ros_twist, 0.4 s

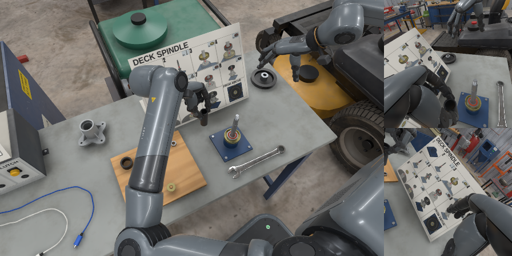R 481 -199 247, 1 0 -100, 94 35 1, 96, tips 17 -13 122, 29 106 123, 6 107 125, -18 107 121. L 512 79 222, -43 -14 -89, -47 88 9, 7, tips 16 -30 123, 25 -62 124, 6 -45 64, -13 -42 57. Base. Camera 183 351 822, 43 -30 -85, -59 -81 -1

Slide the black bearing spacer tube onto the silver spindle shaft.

right_twist: {linear: {x: 0.000, y: 0.000, z: 0.000}, angular: {x: 0.00, y: 0.00, z: 0.00}}
right_gripper: {position: 0.096}
right_thumb: {thumb_x: 0.000, thumb_y: 0.000, thumb_z: 0.000}
right_index: {index_x: 0.000, index_y: 0.000, index_z: 0.000}
right_middle: {middle_x: 0.000, middle_y: 0.000, middle_z: 0.000}
right_ring: {ring_x: 0.000, ring_y: 0.000, ring_z: 0.000}
left_twist: {linear: {x: -0.081, y: -0.158, z: 0.080}, angular: {x: 0.00, y: 0.00, z: -0.26}}
left_gripper: {position: 0.000}
left_thumb: {thumb_x: 0.000, thumb_y: 0.000, thumb_z: 0.000}
left_index: {index_x: 0.000, index_y: 0.000, index_z: 0.000}
left_middle: {middle_x: 0.000, middle_y: 0.000, middle_z: 0.000}
left_ring: {ring_x: 0.000, ring_y: 0.000, ring_z: 0.000}
cmd_vel: {linear: {x: 0.000, y: 0.000}, angular: {z: 0.000}}
